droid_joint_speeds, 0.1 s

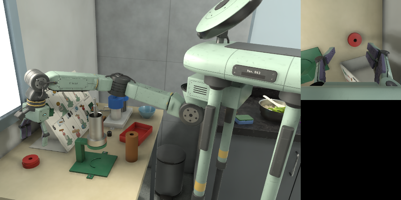R joints -11 100 -80 68 -90 96 -21, 685 471 125, 10 11 -99, 98 18 12, 88. Torso joints 618. Base. Camera -143 907 644, 51 -77 -37, -82 -56 4

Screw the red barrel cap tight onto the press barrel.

[-0.62, -0.16, -0.25, -1.22, -0.03, 0.12, -0.91, 0.27, 0.000, 0.000, 0.000, 0.00]
